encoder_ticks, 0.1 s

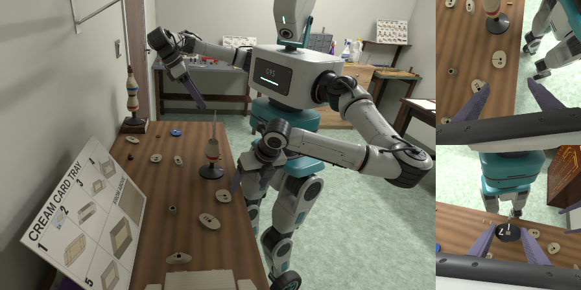R joints 102 29 -88 82 -46 107 -98, 378 -99 323, -53 19 -83, 35 94 0, 61. L joints 52 68 -56 121 -85 81 -52, 358 212 141, -6 -38 -92, -98 17 0, 93. Torso joints 402. Base. Camera 821 744 667, -47 -74 -48, -86 50 7
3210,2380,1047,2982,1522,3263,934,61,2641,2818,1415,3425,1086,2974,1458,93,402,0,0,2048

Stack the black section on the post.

3207,2399,1057,3062,1535,3225,987,51,2642,2817,1415,3425,1086,2974,1458,93,402,0,0,2048
